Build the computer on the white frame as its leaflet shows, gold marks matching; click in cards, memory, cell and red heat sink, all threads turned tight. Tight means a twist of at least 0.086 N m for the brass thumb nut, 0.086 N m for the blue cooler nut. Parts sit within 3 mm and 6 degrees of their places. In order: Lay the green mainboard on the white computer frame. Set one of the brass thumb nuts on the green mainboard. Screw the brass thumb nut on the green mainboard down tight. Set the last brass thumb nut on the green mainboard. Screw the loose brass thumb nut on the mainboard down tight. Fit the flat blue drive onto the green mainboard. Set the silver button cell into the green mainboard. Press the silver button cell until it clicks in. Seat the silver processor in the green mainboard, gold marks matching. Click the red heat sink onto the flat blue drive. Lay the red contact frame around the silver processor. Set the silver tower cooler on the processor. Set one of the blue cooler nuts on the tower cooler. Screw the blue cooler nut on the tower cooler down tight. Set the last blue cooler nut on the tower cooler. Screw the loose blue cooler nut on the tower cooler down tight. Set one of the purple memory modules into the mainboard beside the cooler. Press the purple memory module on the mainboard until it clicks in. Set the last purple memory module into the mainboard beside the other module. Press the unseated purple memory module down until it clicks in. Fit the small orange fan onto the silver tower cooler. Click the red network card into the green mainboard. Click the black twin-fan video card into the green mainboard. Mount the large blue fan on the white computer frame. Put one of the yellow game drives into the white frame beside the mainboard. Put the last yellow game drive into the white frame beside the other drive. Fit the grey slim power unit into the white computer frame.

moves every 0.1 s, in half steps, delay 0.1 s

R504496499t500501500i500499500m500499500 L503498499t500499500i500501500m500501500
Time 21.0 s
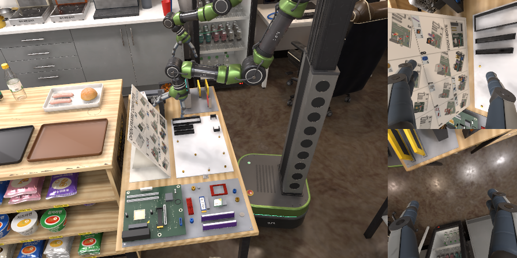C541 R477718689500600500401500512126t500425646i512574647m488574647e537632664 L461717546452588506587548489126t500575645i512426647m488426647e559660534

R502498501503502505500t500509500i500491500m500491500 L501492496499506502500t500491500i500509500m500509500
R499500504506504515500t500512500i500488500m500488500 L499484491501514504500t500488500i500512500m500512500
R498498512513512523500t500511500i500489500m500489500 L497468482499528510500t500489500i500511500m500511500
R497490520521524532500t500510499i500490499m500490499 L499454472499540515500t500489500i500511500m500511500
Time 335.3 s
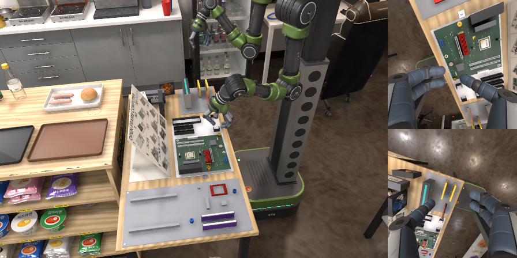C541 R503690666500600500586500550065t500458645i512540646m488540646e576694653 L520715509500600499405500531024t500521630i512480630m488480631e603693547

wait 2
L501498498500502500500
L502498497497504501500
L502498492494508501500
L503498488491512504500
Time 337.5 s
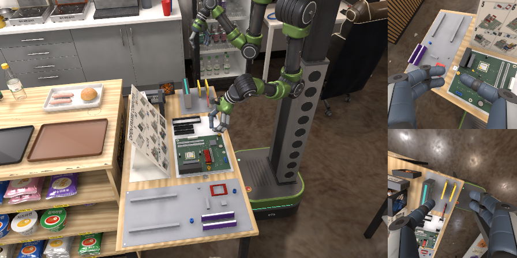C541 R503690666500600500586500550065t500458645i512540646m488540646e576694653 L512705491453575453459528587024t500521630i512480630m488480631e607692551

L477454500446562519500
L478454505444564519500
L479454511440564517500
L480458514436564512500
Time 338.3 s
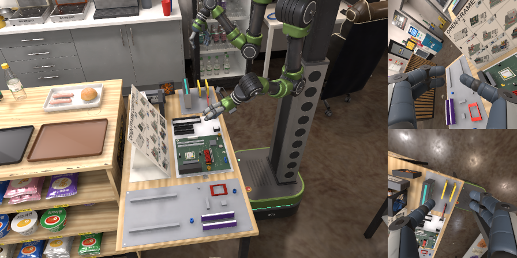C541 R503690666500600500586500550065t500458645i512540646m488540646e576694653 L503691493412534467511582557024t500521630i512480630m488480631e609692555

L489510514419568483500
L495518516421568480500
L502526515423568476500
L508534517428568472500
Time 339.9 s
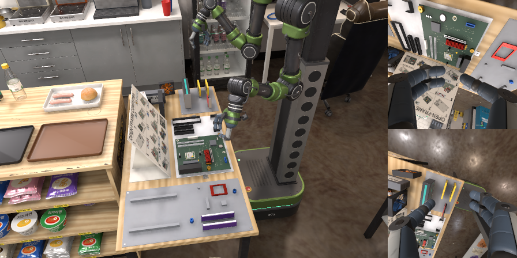C541 R503690666500600500586500550065t500458645i512540646m488540646e576694653 L520714494459590516517524404024t500521630i512480630m488480631e605693548

L548508475474536463500
L545506476477530465500
L540502477481526470500
L534500479485524472500
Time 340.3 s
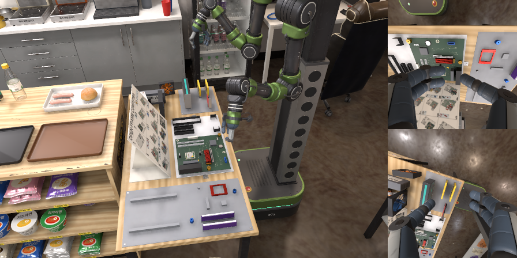C541 R503690666500600500586500550065t500458645i512540646m488540646e576694653 L528715490482598508500508400024t500521630i512480630m488480631e604693548

L529498483487520476500
L524498487489516479500
L519498488492512486500
L514498492495508490500
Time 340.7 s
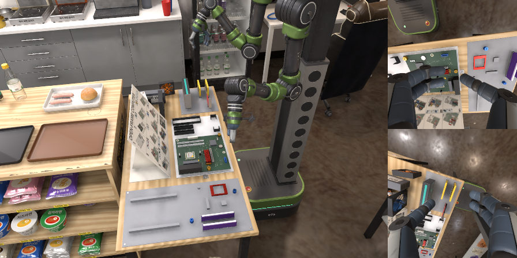C541 R503690666500600500586500550065t500458645i512540646m488540646e576694653 L533715487496600502489502401024t500521630i512480630m488480631e603693547

L510498495
hold
hold
hold
hold
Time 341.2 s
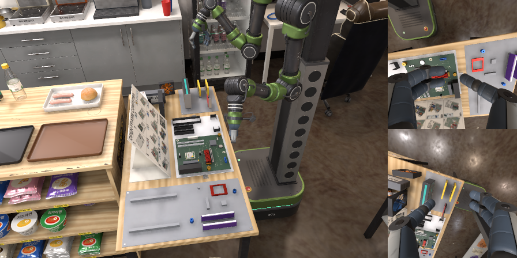C541 R503690666500600500586500550065t500458645i512540646m488540646e576694653 L534715486500600500487500401024t500521630i512480630m488480631e603693547

Lt500505504i500495504m500495504
Lt500520514i500481514m500481514
Lt500539517i500462517m500462517
Lt500544511i500458511m500458511
Li500466502m500466502
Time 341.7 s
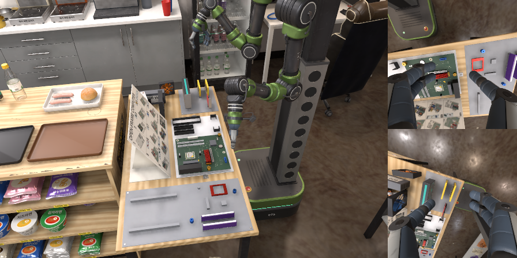C541 R503690666500600500586500550065t500458645i512540646m488540646e576694653 L534715486500600500487500401080t500549646i512453647m488453647e603693547

Lt500518498i500480498m500480498
hold
hold
L496508491t500498500i500503500m500503500
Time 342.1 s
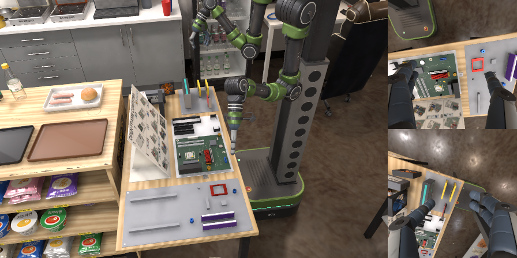C541 R503690666500600500586500550065t500458645i512540646m488540646e576694653 L534715486500600500487500401126t500574646i512426646m488426646e603693547

L490520482500496500500t500489500i500512500m500512500
L482536468500494500500t500488500i500512500m500512500
L475548457498490499500t500489500i500511500m500511500
L471562444498488499500t500489500i500512500m500511500
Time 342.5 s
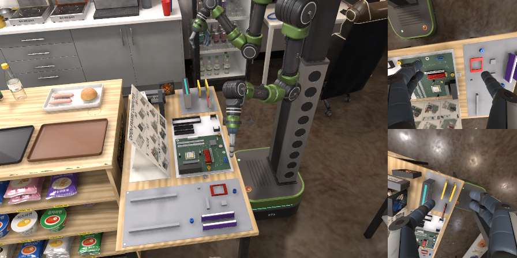C541 R503690666500600500586500550065t500458645i512540646m488540646e576694653 L532719483500600500489500401109t500564646i512438647m488438647e601693546

L465572434499486502500t500489500i500512500m500511500
L463578430499484502500t500489500i500512500m500511500
L461580429499484502500t500490500i500512500m500511500
L461580429498484499500t500489500i500511500m500512500
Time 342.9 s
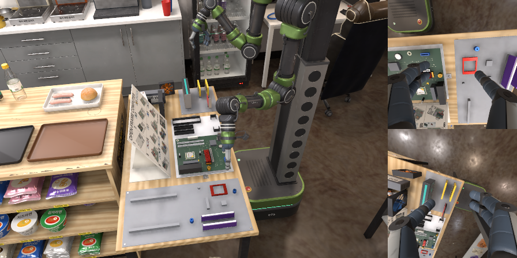C541 R503690666500600500586500550065t500458645i512540646m488540646e576694653 L526731472500600500497500400083t500551646i512451647m488450647e595694541

L462580432498484499500t500491500i500505500m500505500
L468574438497484501500t500496500i500504500m500505500
L473568448499486502500i500501500m500501500
L480554464499490502500t500497499i500504499m500504499
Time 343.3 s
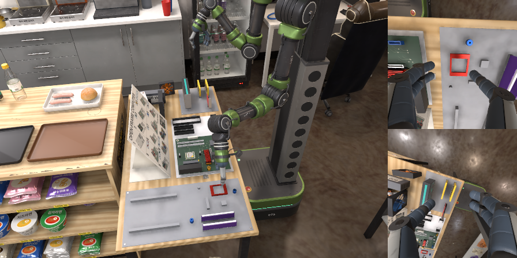C541 R502690666500600500586500550065t500458645i512540646m488540646e576694653 L520745461501600500507500400066t500542646i512459647m488459647e586693534

L489542477t500498500i500501500m500502500
L494528487499496502500t500497499i500503500m500503500
L499518494t500499500i500500501m500501500
L499510497t500501500
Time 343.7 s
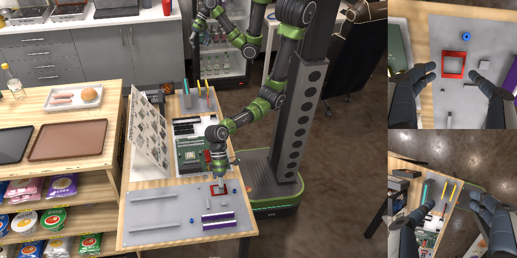C541 R503690666500600500586500550065t500458645i512540646m488540646e577694653 L517752456500600500511500401061t500539645i512462646m488461647e581692530

Lt500501500i500499500m500499500
Lm500499500
L502498501
hold
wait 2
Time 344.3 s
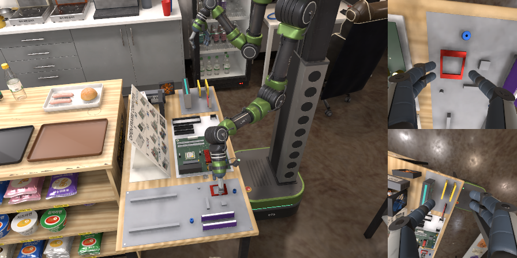C541 R503690666500600500586500550065t500458645i512540646m488540646e577694653 L517753456500600500511500401062t500540645i512461647m488461646e581692530

L502508501500498500500
L503516502
L502524501
L502526501
L502520501
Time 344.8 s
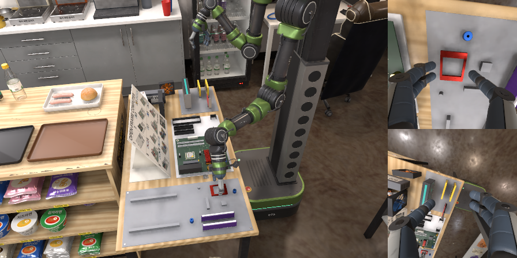C541 R503690666500600500586500550065t500458645i512540646m488540646e577694653 L517755456500600500512500401062t500540645i512461647m488461646e581692530

L502514501
hold
hold
L503500499
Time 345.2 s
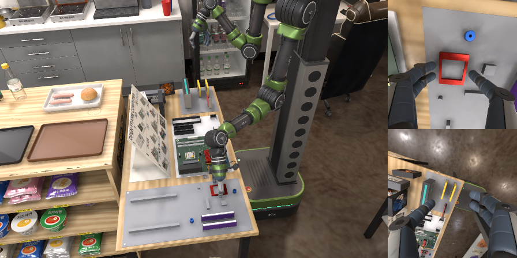C541 R503690666500600500586500550065t500458645i512540646m488540646e577694653 L517758456500600500512500401062t500540645i512461647m488461646e581692529

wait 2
Lt500492500i500508500m500508500
Lt500488500i500512500m500512500
Lt500488500i500512500m500512500
Lt500489500i500511500m500511500
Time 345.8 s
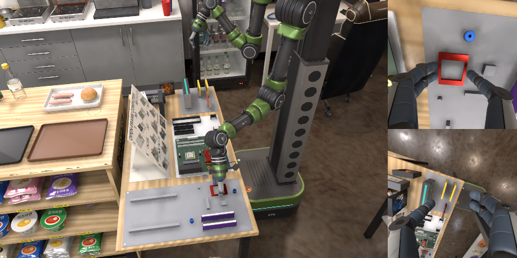C541 R503690666500600500586500550065t500458645i512540646m488540646e577694653 L517758456500600500512500401050t500534645i512467647m488467647e581692529

Lt500497499i500503499m500503499
Lt500494498i500505499m500505499
Lt500492498i500506499m500506499
L502500501t500491498i500507499m500506499
Lm500507499
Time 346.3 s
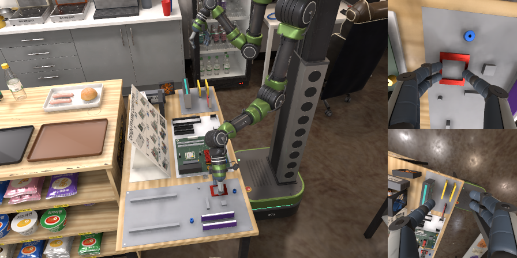C541 R503690666500600500586500550065t500458645i512540646m488540646e577694653 L517758456500600500512500401037t500527645i512473647m488473647e581692529

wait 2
L499486502
L494468506
L479444515
L463430529
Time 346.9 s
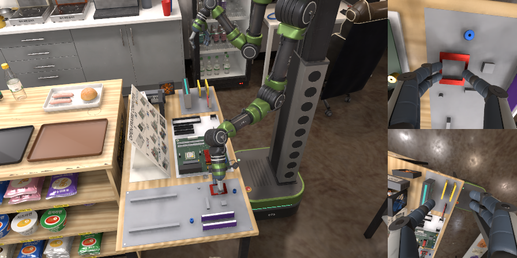C541 R503690666500600500586500550065t500458645i512540646m488540646e577694653 L517755456500600500512500401037t500527645i512473647m488473647e581692529

L439432549500498500500
L419444570
L408464589
L409480602
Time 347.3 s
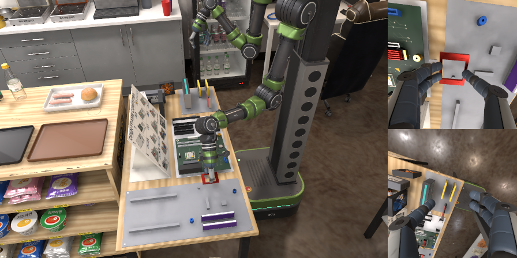C541 R503690666500600500586500550065t500458645i512540646m488540646e577694653 L506745465500600499512499401037t500527645i512473647m488473647e577692530

L419492612499500502500
L430496619
L443500627
L454504629
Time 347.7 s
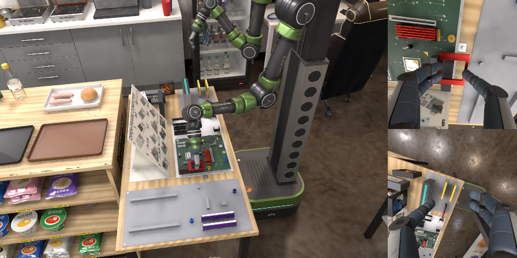C541 R502690666500600500586500550065t500458645i512540646m488540646e577694653 L492744483500600499513499401037t500527645i512473647m488473647e571690532

L467516618
L478528601502500501500
L488536573
L495538546
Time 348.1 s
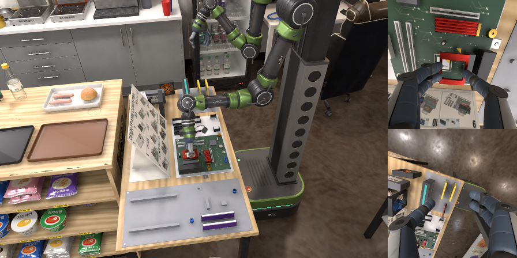C541 R503690666500600500586500550065t500458645i512540646m488540646e577694653 L486747503499600498513499401037t500527645i512473647m488473647e569690536

L500532523
L501522510
hold
hold
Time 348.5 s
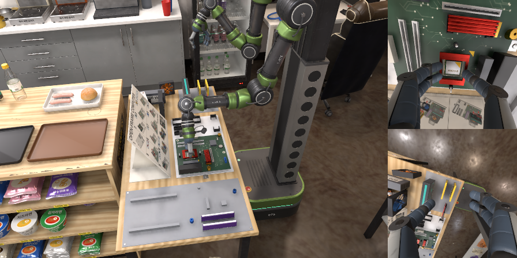C541 R503690666500600500586500550065t500458645i512540646m488540646e577694653 L485752507499600499513499401037t500527645i512473647m488473647e569690538

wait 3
L503500499
L503502499501500503500
L504506498
L503508499
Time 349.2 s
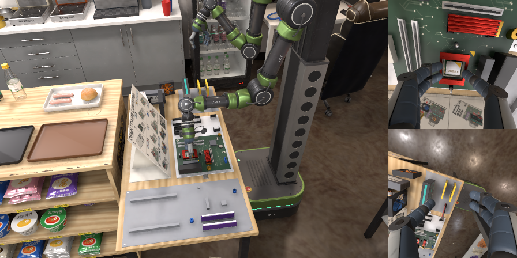C541 R503690666500600500586500550065t500458645i512540646m488540646e577694653 L485752507499600499513499401037t500527645i512473647m488473647e569690538

L503510499
L503510499
L503508499
L500506500
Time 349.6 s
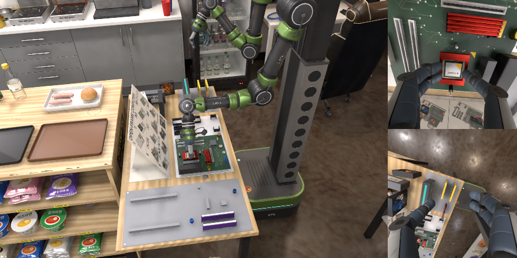C541 R503690666500600500586500550065t500458645i512540646m488540646e577694653 L486754507498600499513500401037t500527645i512473647m488473647e570690537

L500504500
L502498501
hold
hold
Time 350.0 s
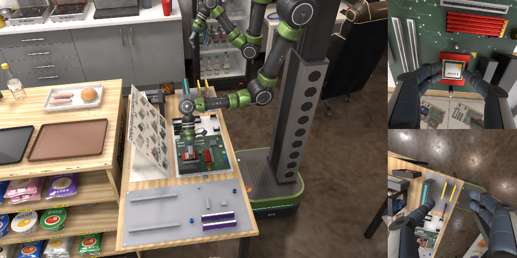C541 R503690666500600500586500550065t500458645i512540646m488540646e577694653 L485755507498600500513500401037t500527645i512473647m488473647e569690537

hold
hold
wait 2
Lt500493498i500506498m500505498
Lt500498499i500501499m500501499
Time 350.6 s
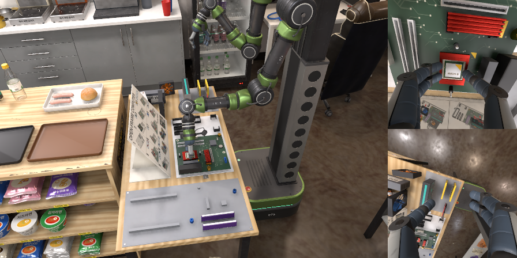C541 R503690666500600500586500550065t500458645i512540646m488540646e577694653 L486755507498600499513500401037t500527645i512473647m488473647e570690537

Lt500504500i500497500m500497500
Lt500505500i500495500m500496500
Lt500506501m500495500
Lt500503501m500497500
Lt500501500i500499500
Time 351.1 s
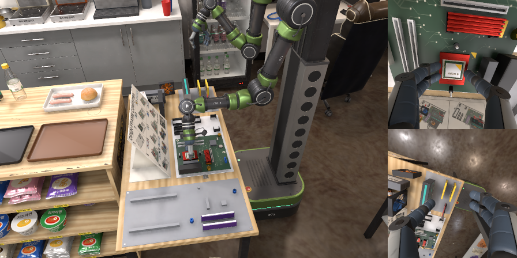C541 R503690666500600500586500550065t500458645i512540646m488540646e577694653 L485755507498600499513500401045t500532645i512469647m488470647e570690537

hold
L501494498
L501488498
L503482499
L502482501
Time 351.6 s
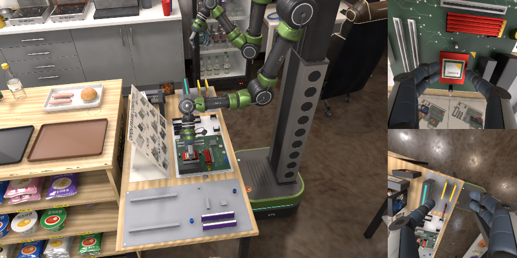C541 R503690666500600500586500550065t500458645i512540646m488540646e577694653 L485754507498600499513500401047t500532645i512469647m488469647e570690537

hold
L502492501
hold
hold
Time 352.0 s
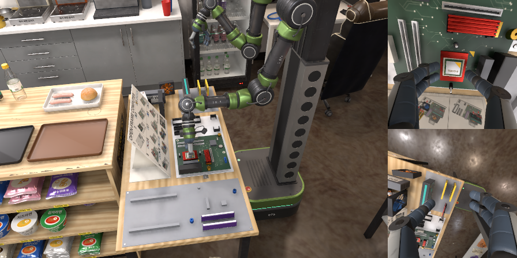C541 R503690666500600500586500550065t500458645i512540646m488540646e577694653 L485752507498600499513500401047t500532645i512469647m488469647e570690538

hold
L503490499
L503480499
L501468498
L503462499
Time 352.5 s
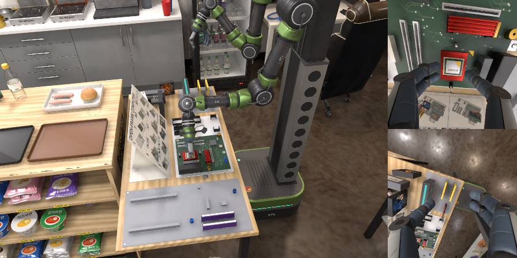C541 R503690666500600500586500550065t500458645i512540646m488540646e577694653 L485750507498600499513500401047t500532645i512469647m488469647e570691538

L500466500
L502474501
hold
hold
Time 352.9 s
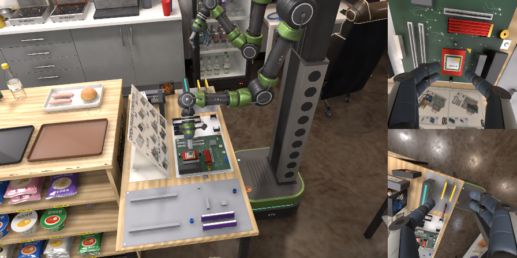C541 R503690666500600500586500550065t500458645i512540646m488540646e577694653 L485745507498600499513500401047t500532645i512469647m488469647e570691538

hold
hold
B504501500
B514505500
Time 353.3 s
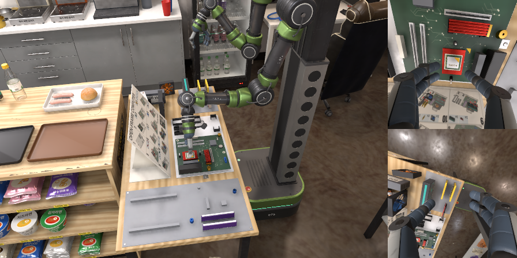C541 R503690666500600500586500550065t500458645i512540646m488540646e577694653 L485744507498600499513500401047t500532645i512469647m488469647e570691538

B528510500
B538514500
B542515500
B539514500
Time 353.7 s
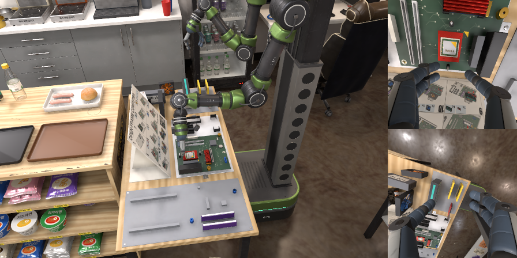C541 R491690661500600500586500550065t500458645i512540646m488540646e567694649 L474744502498600499513500401047t500532645i512469647m488469647e560690533

B529511500
B513505500
hold
hold
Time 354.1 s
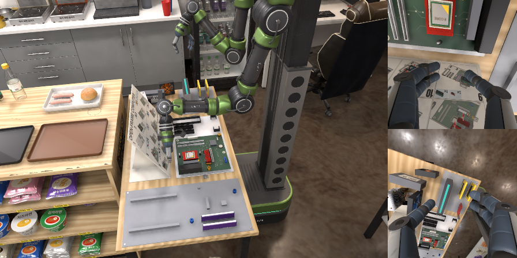C541 R479690655501600500586499550065t500458645i512540646m488540646e555694642 L462745495499600500513500401047t500532645i512469647m488469647e549691527

hold
L494502499
L489506495501500498500
hold
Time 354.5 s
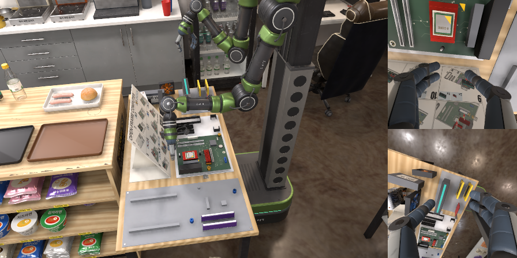C541 R482690656500600500586500550065t500458645i512540646m488540646e556694643 L465744497498600499513500401047t500532645i512469647m488469647e549690527

hold
hold
hold
hold
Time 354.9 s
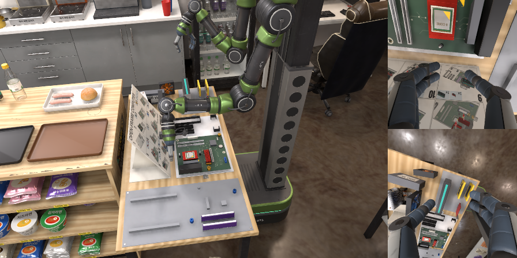C541 R481690656500600500586500550065t500458645i512540646m488540646e555694643 L464744496498600500513500401047t500532645i512469647m488469647e549691527

hold
hold
L502484501500504500500t500507500i500493500m500493500
L505466503500510500500t500510500i500490500m500490500
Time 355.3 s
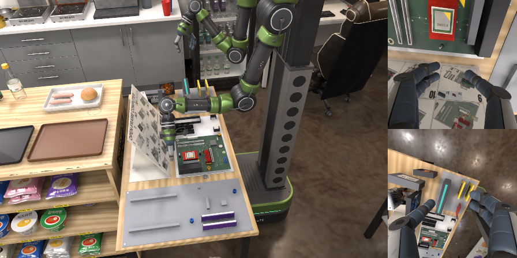C541 R481690656500600500586500550065t500458645i512540646m488540646e555694643 L464744497498600500513500401047t500533645i512468647m488468647e549690527

L509438512500516500500
L513420524500522500500
L518406544500528500500
L523404566500532500500
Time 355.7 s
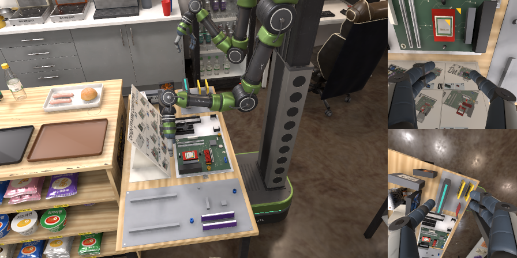C541 R481690656500600500586500550065t500458645i512540646m488540646e555694643 L465734499498600500503500400066t500542645i512459647m488459647e550691528

L529412586500534500500
L533424603499532497500
L530438615499532497500
L528452623501532498500
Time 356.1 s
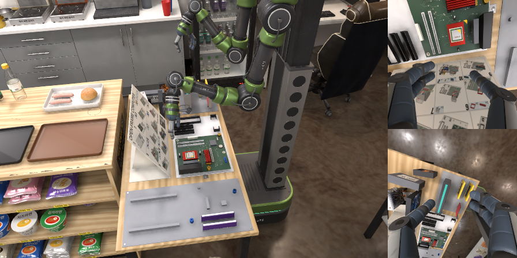C541 R481690656500600500586500550065t500458645i512540646m488540646e555694643 L470720514498600499484499401066t500542645i512459647m488459647e555692530

L519464629501534498500
L511474631501534498500
L501482632501536498500
L493490634503536499500
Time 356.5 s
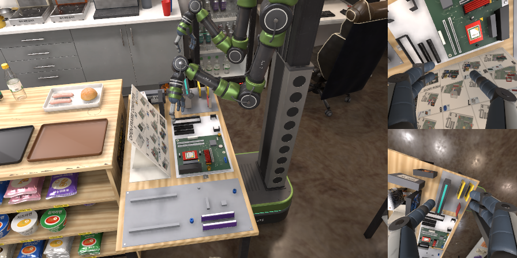C541 R481690656500600500586500550065t500458645i512540646m488540646e555694643 L472714535499600499465499406067t500542645i512459647m488459647e557692534

L482494632503536499500
L470498629502536501500
L456498625500538500500
L445498621500538500500
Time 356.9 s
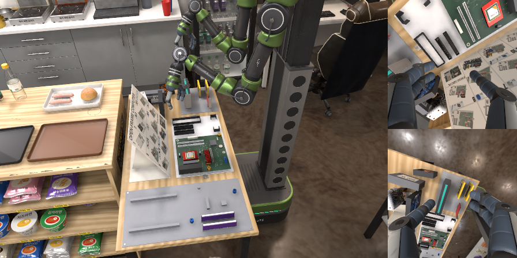C541 R481690656500600500586500550065t500458645i512540646m488540646e555694643 L468713557499600500446499416067t500542645i512459647m488459647e552691540

L432498615501538498500
L422498607503536499500
L412498601503536499500
L406498592502536501500
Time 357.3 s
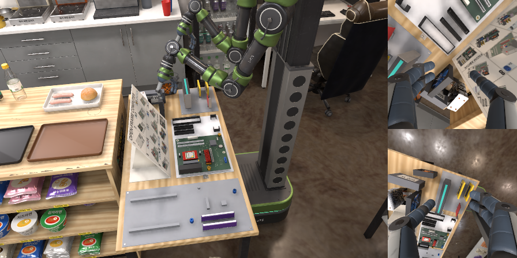C541 R481690656500600500586500550065t500458645i512540646m488540646e555694643 L456713577500600499429500429067t500542645i512459647m488459647e542687548

L398500585502534501500
L392502577502532501500
L388510567502530501500
L388520560502530501500
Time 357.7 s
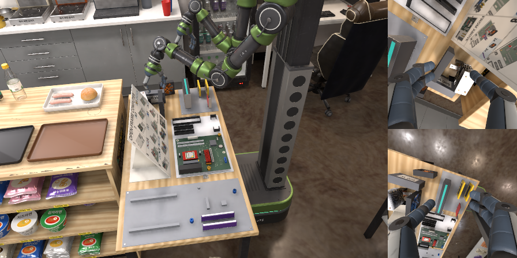C541 R481690656500600500586500550065t500458645i512540646m488540646e555694643 L439713591501600499417500445067t500542645i512459647m488459647e528678558

L401534547501528503500
L417544536501526503500
R504498498 L444548522501520503500
L468544511502516501500
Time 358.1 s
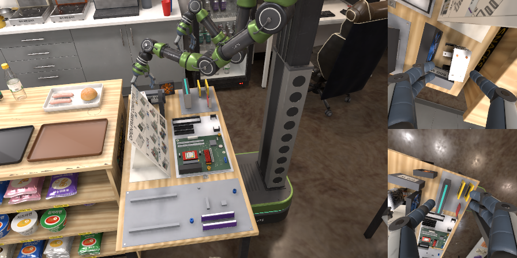C541 R481690656500600500586500550065t500458645i512540646m488540646e555694643 L422719600501600499409500459067t500542645i512459647m488459647e515665564

L485534502502510501500
L494522499502508501500
hold
hold
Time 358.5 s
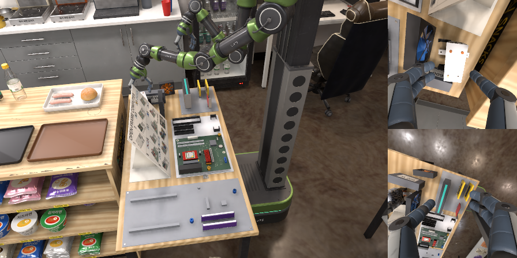C541 R481690656500600500586500550065t500458645i512540646m488540646e556694643 L419725601501600499406501465067t500542645i512459647m488459647e511661566

hold
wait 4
L505498496
hold
hold
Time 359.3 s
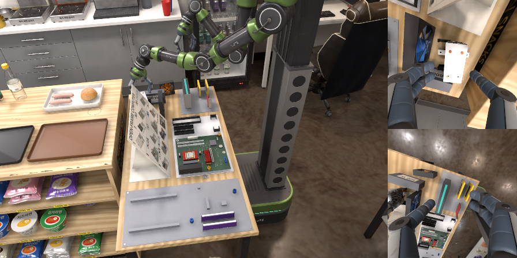C541 R481690656500600500586500550065t500458645i512540646m488540646e555694643 L419725601501600499406500465067t500542645i512459647m488459647e511661565

hold
L499508497502500501500
L498518496
L498532496502502501500
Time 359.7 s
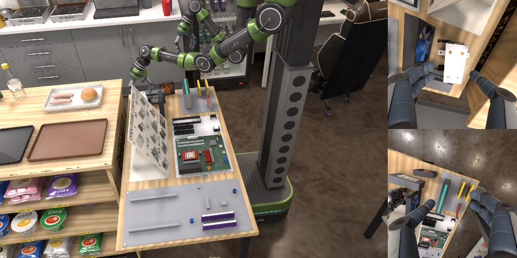C541 R481690656500600500586500550065t500458645i512540646m488540646e555694643 L419726601501600500406500465067t500542645i512459647m488459647e511662565

L498538496
L499540497
L499532497
L502524497
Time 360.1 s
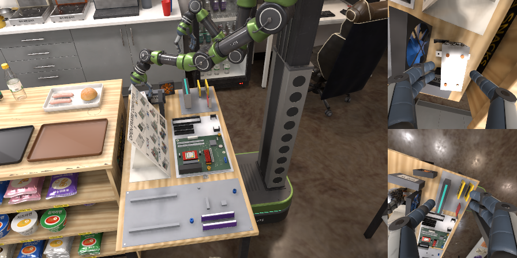C541 R481690656500600500586500550065t500458645i512540646m488540646e555694643 L418733600501600500406501466067t500542645i512459647m488459647e510660566

L502514497
L504508498
hold
hold
